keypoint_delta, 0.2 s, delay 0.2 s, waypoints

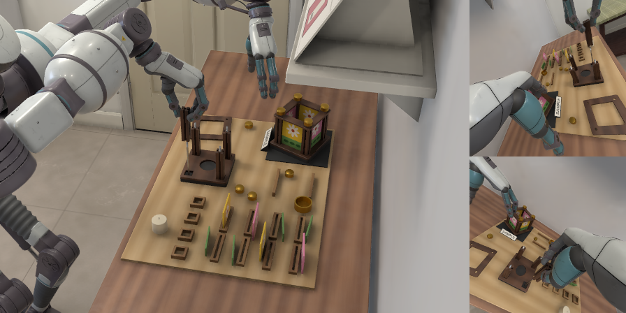R -119 890 1296, 1 100 1, 98 -1 -20, 13, tips 21 40 153, 34 73 155, 8 74 154. L 70 947 1537, -1 100 -1, -28 1 96, 119, tips 21 14 152, 30 -130 154, 6 -130 154. Base. Camera 1114, 0 62 78, 100 0 0

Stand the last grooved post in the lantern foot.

R501523501512499498486499503t502520493i498488496m500492497 L500500500499500500500500500 B500500500
